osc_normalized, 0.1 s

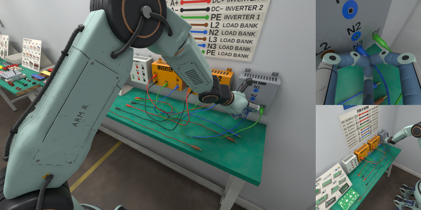R 604 -304 119, 62 -55 -56, -78 -48 -40, 1, tips 0 -5 130, 8 5 133, -9 5 133. Camera -2 -275 519, 66 47 -58, 55 -84 -6

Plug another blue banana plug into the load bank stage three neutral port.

[-0.013, 0.000, 0.006, 0.000, 0.000, 0.000, 0.78, 0.000, -0.018, 0.007, 0.014, 0.011, 0.007, -0.016, 0.008, 0.007]
